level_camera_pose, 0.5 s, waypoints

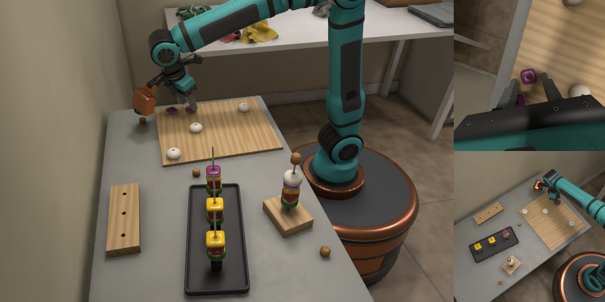R -130 613 1017, 23 95 21, 69 0 -73, 48. Camera 660, 0 63 78, 100 0 0
R467653504523595521569500427048

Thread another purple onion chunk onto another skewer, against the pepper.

R467658505
